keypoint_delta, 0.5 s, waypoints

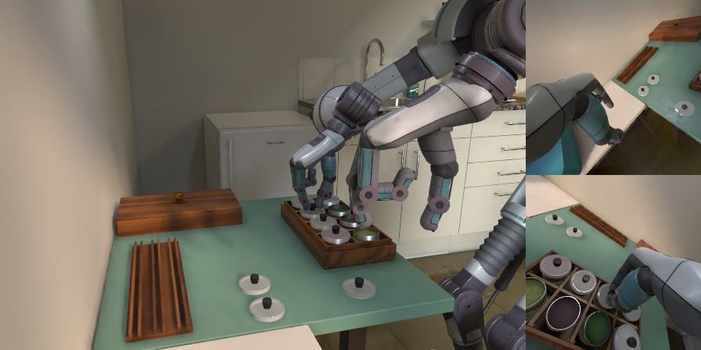R 112 339 950, -1 100 -1, -97 -1 -25, 2, tips 21 40 153, 24 71 155, 9 56 78. L 162 193 492, 0 100 0, 99 0 -10, 36, tips 21 -19 153, 21 -97 155, 9 -55 92. Base. Camera 1196, 0 28 96, 100 1 0

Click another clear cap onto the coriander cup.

R500499500511500503489500497t501491500i499511499m500498503 L500500500495499500504499499t500500500i500500500m500500500 B500500500
